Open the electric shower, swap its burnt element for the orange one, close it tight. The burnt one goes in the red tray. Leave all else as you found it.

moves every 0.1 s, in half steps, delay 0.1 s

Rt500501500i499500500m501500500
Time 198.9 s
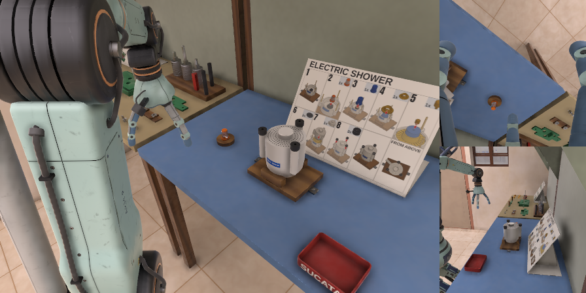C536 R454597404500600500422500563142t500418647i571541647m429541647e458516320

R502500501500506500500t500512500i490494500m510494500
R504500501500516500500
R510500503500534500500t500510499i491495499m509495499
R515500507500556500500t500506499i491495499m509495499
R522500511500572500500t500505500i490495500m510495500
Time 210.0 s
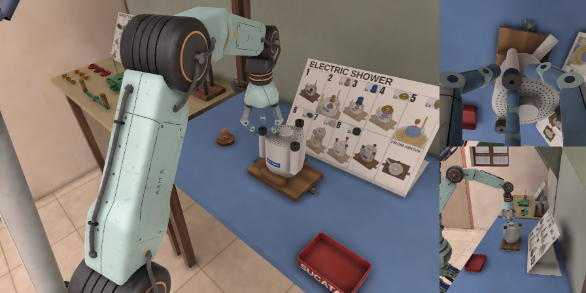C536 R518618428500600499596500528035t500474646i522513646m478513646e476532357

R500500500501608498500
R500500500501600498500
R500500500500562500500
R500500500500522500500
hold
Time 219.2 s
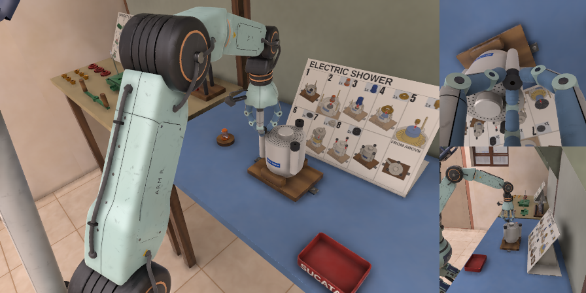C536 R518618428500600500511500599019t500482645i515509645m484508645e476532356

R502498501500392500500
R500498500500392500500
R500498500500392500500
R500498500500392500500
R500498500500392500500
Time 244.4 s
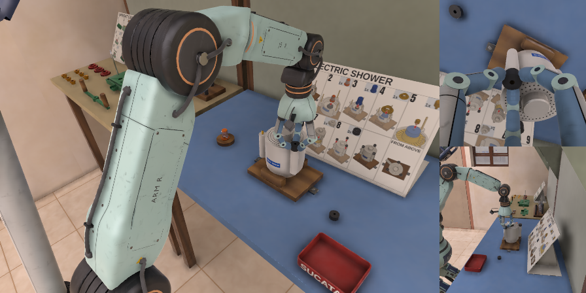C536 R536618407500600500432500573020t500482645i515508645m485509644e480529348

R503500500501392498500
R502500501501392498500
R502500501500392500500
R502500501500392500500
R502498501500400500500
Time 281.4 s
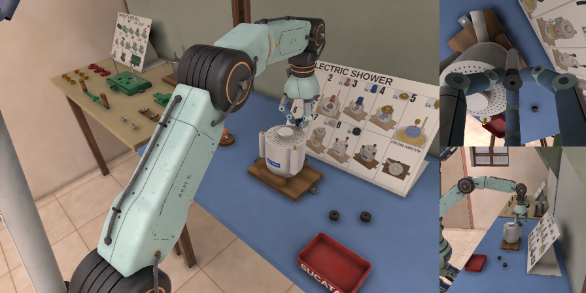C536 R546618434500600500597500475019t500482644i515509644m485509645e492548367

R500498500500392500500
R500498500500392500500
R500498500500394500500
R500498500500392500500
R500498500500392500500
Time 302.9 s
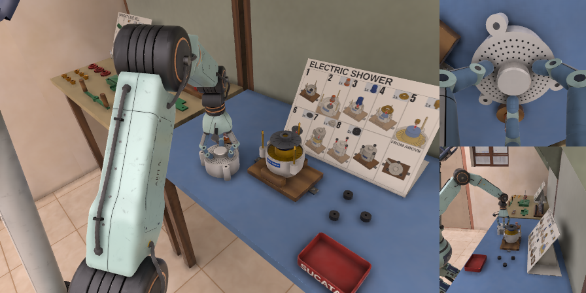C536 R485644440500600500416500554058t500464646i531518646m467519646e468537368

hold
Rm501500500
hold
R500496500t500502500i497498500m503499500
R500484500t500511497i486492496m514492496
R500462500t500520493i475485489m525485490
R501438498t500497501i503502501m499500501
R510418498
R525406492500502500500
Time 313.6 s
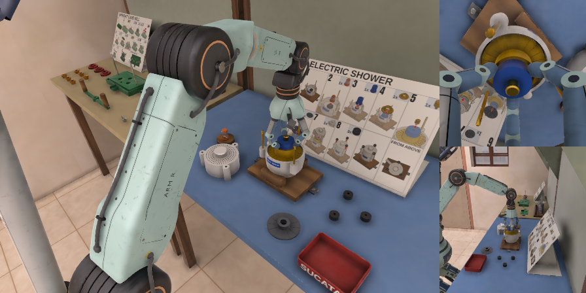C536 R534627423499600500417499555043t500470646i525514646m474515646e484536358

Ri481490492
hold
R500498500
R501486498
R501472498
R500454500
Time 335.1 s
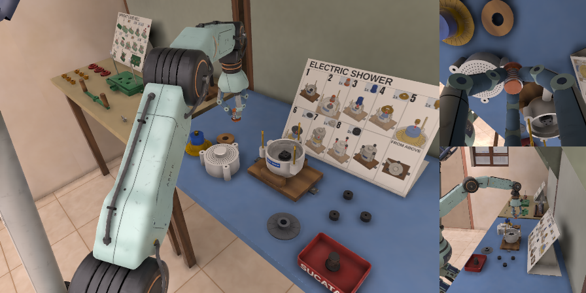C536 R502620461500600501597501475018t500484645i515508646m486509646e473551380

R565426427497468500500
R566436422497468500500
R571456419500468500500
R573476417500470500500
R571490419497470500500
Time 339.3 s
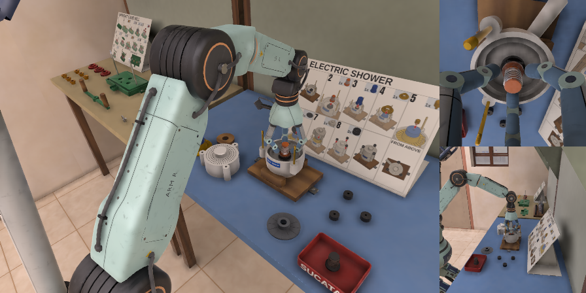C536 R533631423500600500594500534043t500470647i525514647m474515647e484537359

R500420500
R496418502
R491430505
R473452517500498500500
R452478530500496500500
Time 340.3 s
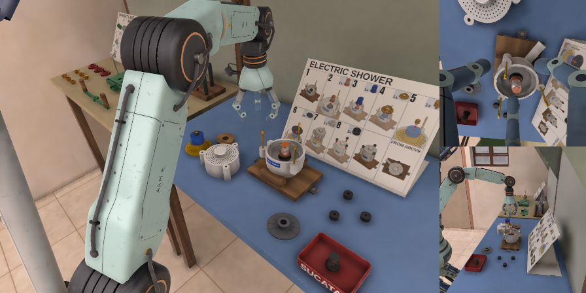C536 R512609437500600500593500537063t500460647i534520647m466520646e475533360

R400512563500496503500
R404532561
R406554558502496501500
R412570554
R416578552502496501500
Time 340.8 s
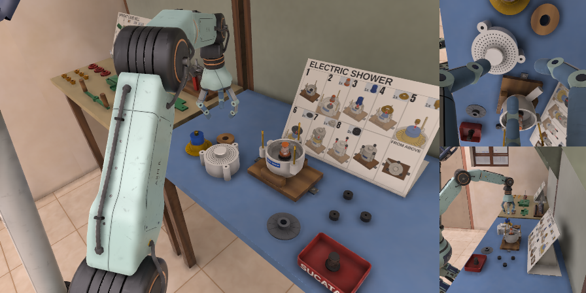C536 R485616454500600500591500540063t500460647i534520647m466520646e467539371

R421576549502496501500
R428566544502496501500
R447544534502496501500
R468522520502496501500
R485506509
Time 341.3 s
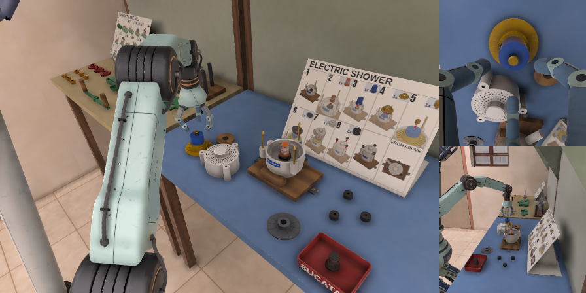C536 R465634467500600499590500544063t500460647i534520647m466520646e459550383

hold
R500500500
hold
R500502500
R502510501500502500500
R502522501
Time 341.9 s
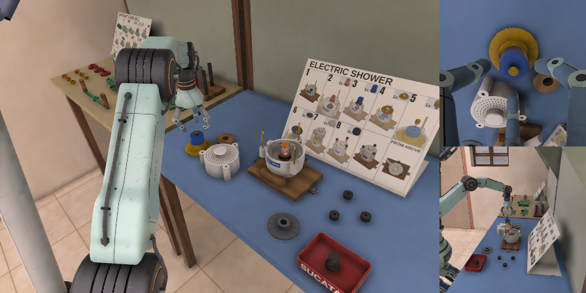C536 R463635468499600500590501544063t500460647i534520647m466520646e459551384

R502538501501502498500
R500546500
R500540500500502500500
R500526500
R500512500
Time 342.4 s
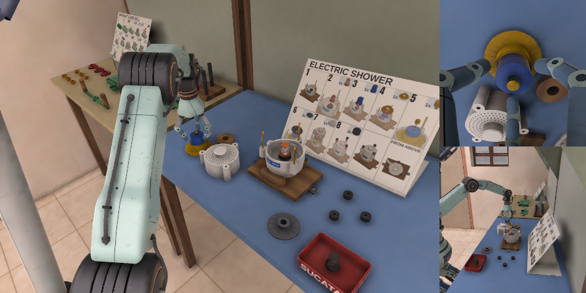C536 R463644468500600500590500543063t500460647i534520647m466520646e459554386

hold
hold
R500500500500498500500t500512500i489494500m510494500
hold
R500500500500498500500t500508500i493496500m510494500
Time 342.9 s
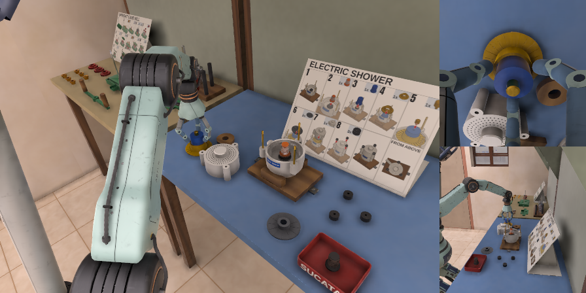C536 R463646468500600500590500543051t500467647i529517647m470517647e459554386

R500500500500496500500t500501500i499499499m501500500
Rt500507497i491494496m507496497
R500500500500498500500t500513495i482490493m515492494
Rt500518493i477487489m521488490
Ri478487490
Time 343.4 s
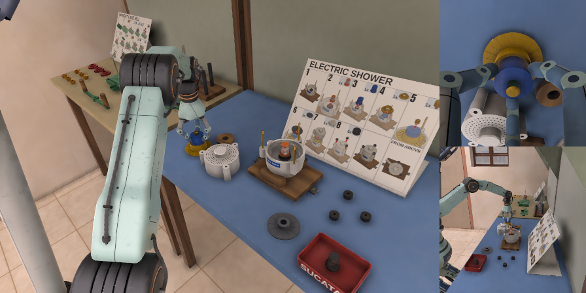C536 R463646468500600500589500545043t500471646i526515647m473515646e459554386

hold
Rt500516494
hold
hold
hold
R500498500
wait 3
R500486500
R500470500
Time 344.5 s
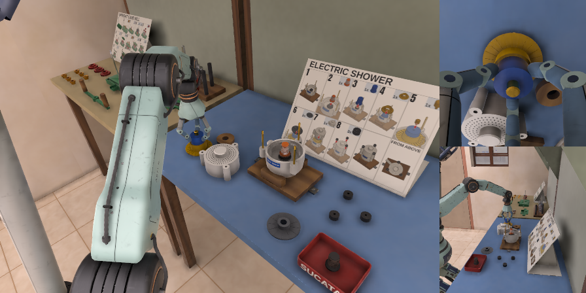C536 R464645468500600500589500545043t500471646i525515646m474515646e459554386

R500448500
R501426498
R505410497
R512404492
R531404481
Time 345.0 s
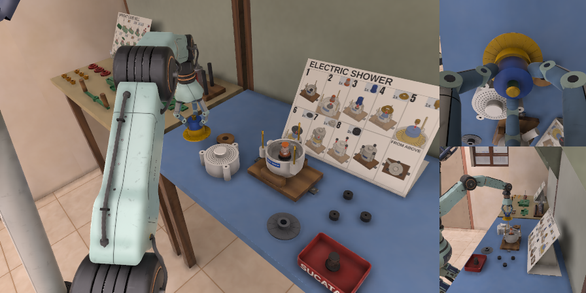C536 R464627467500600501589500546043t500471646i525515646m474515646e459549383

R548408470
R564412459
R574420454
R582432451
R587448447
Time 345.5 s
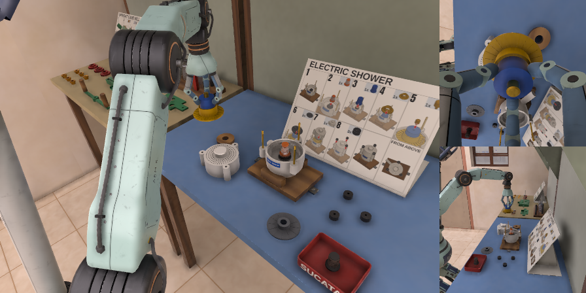C536 R480603457500600501589500546043t500471646i525515646m474515646e464540373

R591470443
R593486440
R595496441498502499500
R594500442
R594500442
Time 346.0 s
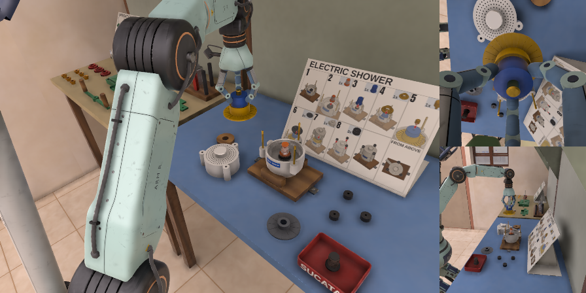C536 R505597441499600501589500545043t500471646i525515646m474515646e471534362

R595498441
R590498444
R580502449
R563512461
R543524473
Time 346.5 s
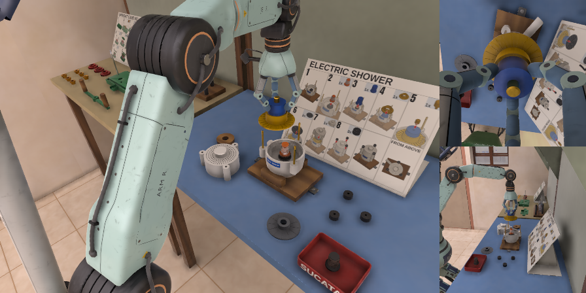C536 R529598426499600501589500545043t500471646i525515646m474515646e479532355

R521548486
R507568495
R501578498
R500572500
R499552502
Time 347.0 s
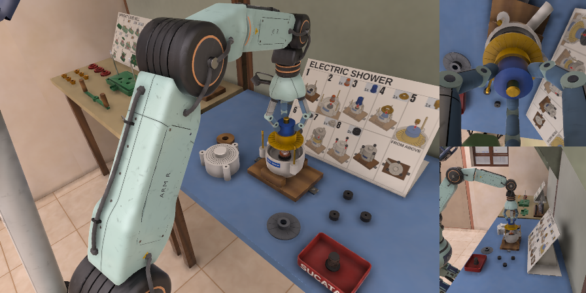C536 R533614423500600500589500545043t500471646i525515646m474515646e482534355

R499530502
R498514499
hold
R500498500
hold
hold
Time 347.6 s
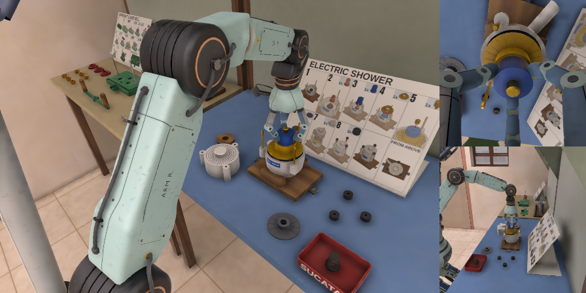C536 R533620423500600500589500545043t500471646i525515646m474515646e482535357

R500500500
R502502501
R500504503
R499508502
R498510499
R501508498
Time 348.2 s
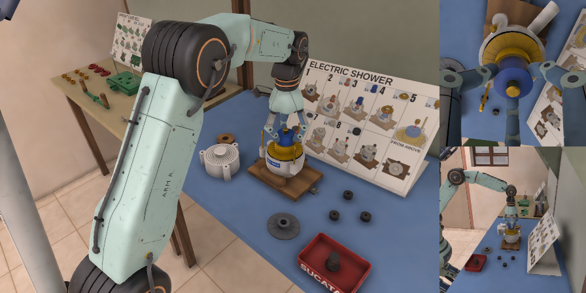C536 R533622423500600500589500545043t500471646i525515646m474515646e483535357

R500508500
R500510500
R500510500
R500508500
R500508500
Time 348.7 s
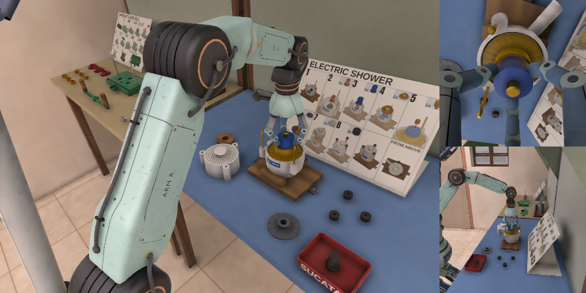C536 R533624423500600500589500545043t500471646i525515646m474515646e483536358

R500508500
R500510500
R500510500
R500508500
R500504500
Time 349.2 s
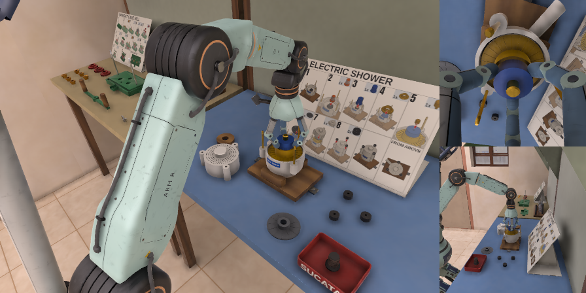C536 R533627423500600500589500545043t500471646i525515646m474515646e483536358

R500502500
Ri479489491m521489491
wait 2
R500500500t500508497i489494496m511494496
R500498500500498500500t500499500i500499500m500499500
Rt500498500i502501500m498501500
Rt500496500i503502500m497502500
Rt500491500i508505500m493505500
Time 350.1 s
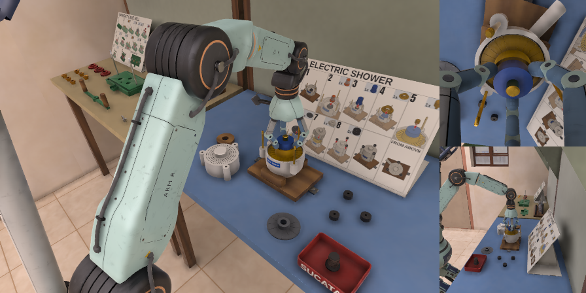C536 R533627423500600500589500545047t500469647i527515647m472515646e484536358

Rm493504500
R500498500t500498500i502501500m498501500
R500488500t500501500
R500472500
R500448500
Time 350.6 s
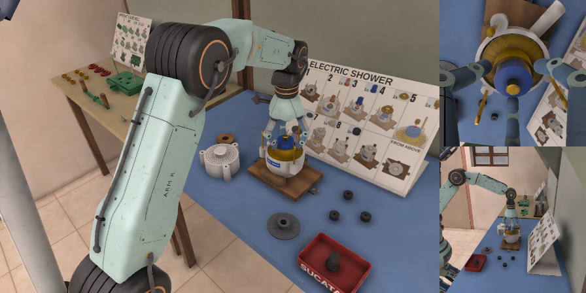C536 R533626423500600500589500545060t500462647i533519647m467519646e483536358

R500430497499500502500
R497434487
R496450473
R492472450
R485490423
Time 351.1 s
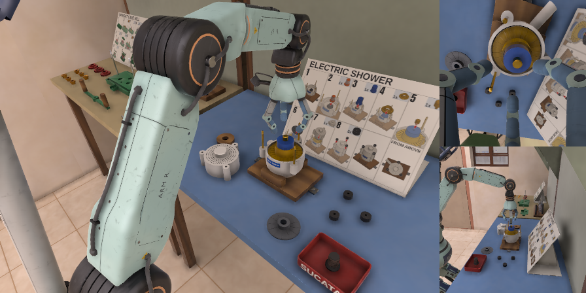C536 R533610420499600500589500545059t500463647i532518647m467519646e481532353

R483498404
R482502390500498500500
R482520387
R481540391
R483564404
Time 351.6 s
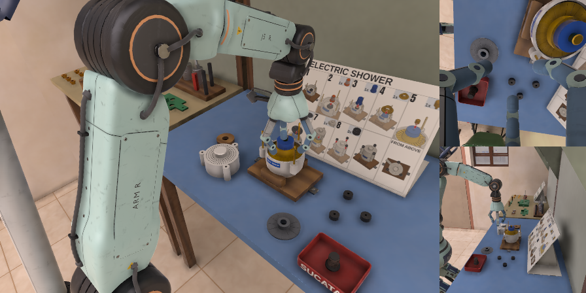C536 R528611394500600501589500546059t500463647i532518647m467519646e470521336

R486582419497500500500
R490592443
R492598465
R497594485
R500588497
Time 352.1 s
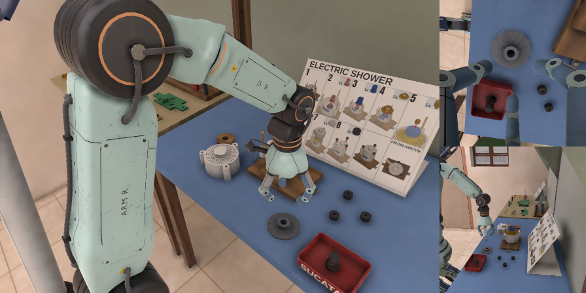C536 R524634375499600500589500546059t500463647i532518647m467518646e469520333

R500562500
R500536500
R500516500
hold
hold
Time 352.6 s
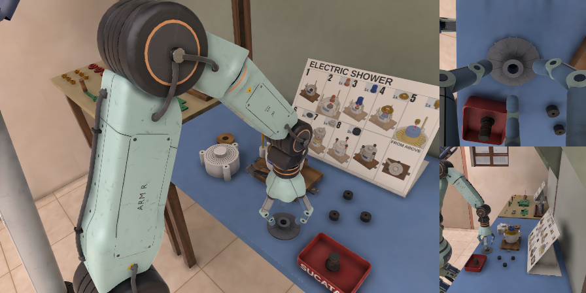C536 R524649374499600500589501546059t500463647i532518647m467518646e476524339

hold
R500508500
R500516500500502500500
R497526500
R497532500500502500500
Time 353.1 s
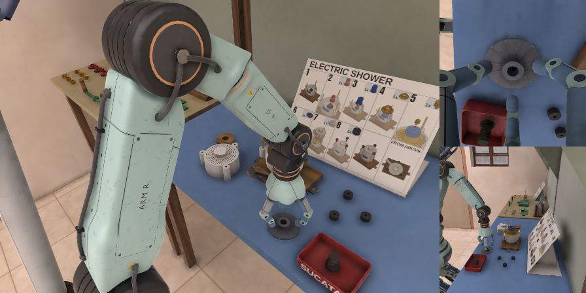C536 R524651374500600500589500545059t500463647i532518647m467518646e477524339

R500526500
R500516500
R500508500
hold
R500500500
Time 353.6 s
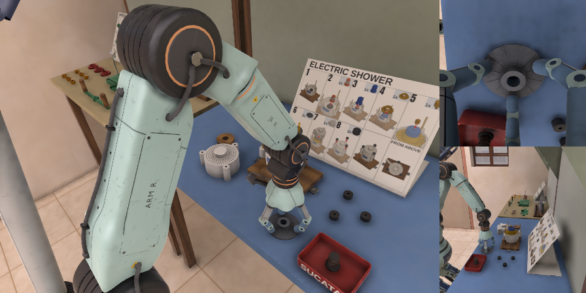C536 R524656374500600500589500545059t500463647i532518647m467518646e480526342

hold
Rt500506500i494497500m505497500
Rt500512500i489494500m510494500
R500500500500498500500t500512500i489494500m510494500
R500500500500496500500t500512500i489493500m510494500
Rt500505500i495497499m510495500
R500500500500498500500t500505500i494497499m505498500
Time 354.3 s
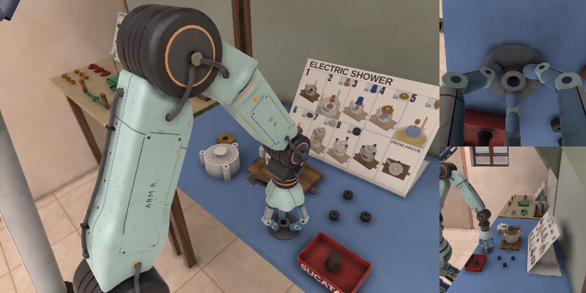C536 R524656374500600500589500546030t500478647i519511647m479512647e480526342

R500500500500498500500t500503499i495497498m503499499
R500500500500496500500t500508497i489494496m508496496
Rt500511494i485491492m513492492
R500500500500498500500t500512494i484491491m514492492
R500500500500498500500t500511495
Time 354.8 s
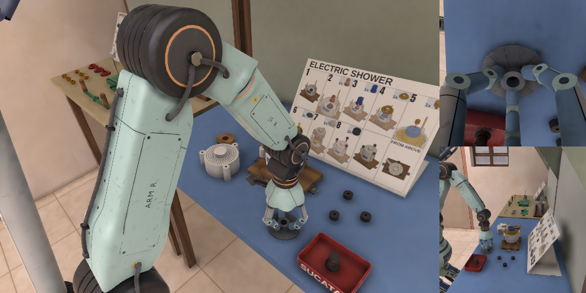C536 R524656374500600500587500548026t500480646i518510647m481511646e480526342

R500500500500496500500m514492493
Rt500512495i485491492m515492493
hold
Ri484490492m516492492
hold
Rm516491492
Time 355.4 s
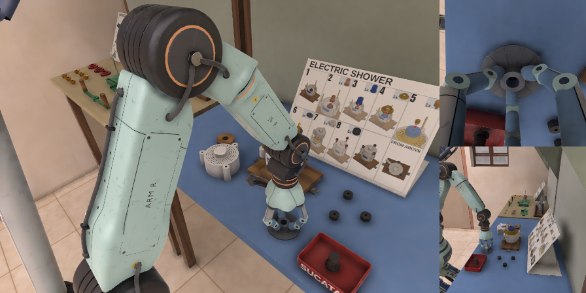C536 R524656374500600500586500550026t500480646i517510646m481510646e480526342

R500498500
R500488500
R500472500
R500446500
R500424500500502500500
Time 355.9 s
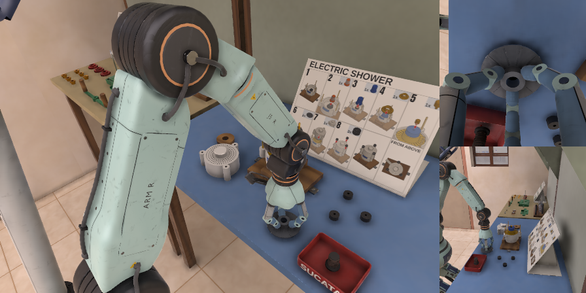C536 R523653374500600500586500550026t500480646i518510647m481510646e478525341

R500410500
R500402503500502500500
R505400517
R508402535499502502500
R512410559499504502500
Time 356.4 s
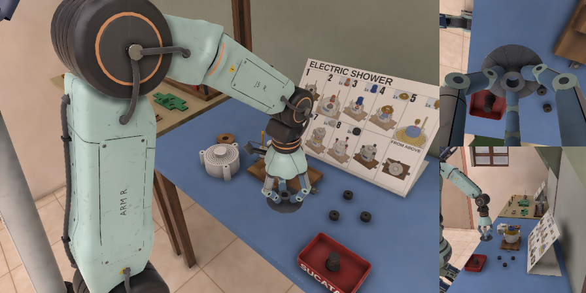C536 R524628376500600501587499549026t500480646i518510647m481510646e466519331

R515420580
R518438598
R519458609500502500500
R521480613
R520496612502502501500
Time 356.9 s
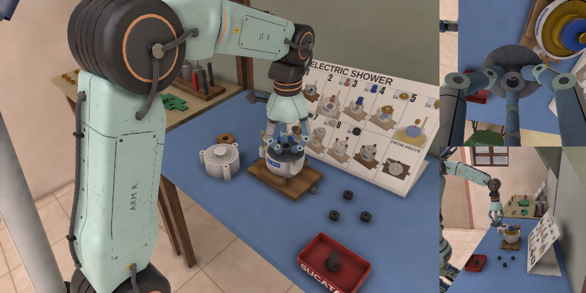C536 R528609398500600500588500547026t500480646i518510647m481510646e471522338

R517506599502502501500
R514512581501502498500
R510528554501502498500
R506542528
R503540513
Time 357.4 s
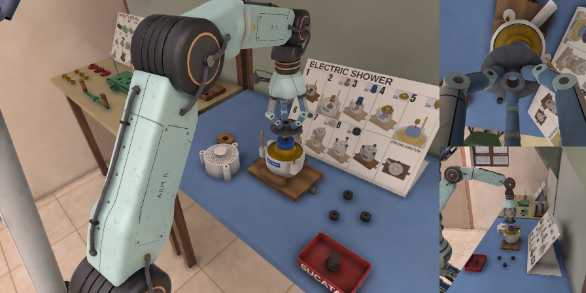C536 R533610421500600499589501545026t500480646i518510647m481510646e481533355

R500530503
R500516500
hold
hold
hold
